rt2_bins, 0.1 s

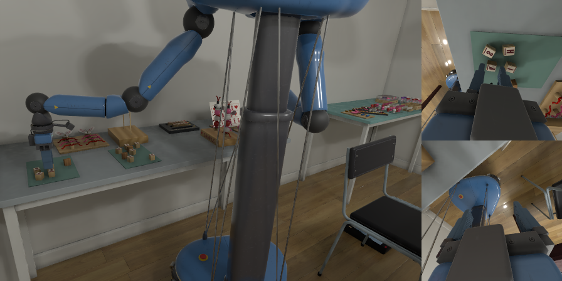R 219 -215 93, 0 0 -100, 0 -100 0, 94. L 42 764 57, 0 -1 -100, 97 24 0, 32. Base. Camera -983 403 512, 91 -22 -34, -22 -97 6

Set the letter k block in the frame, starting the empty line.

0 128 128 128 128 128 128 0 128 128 122 128 128 128 168 128 128 128
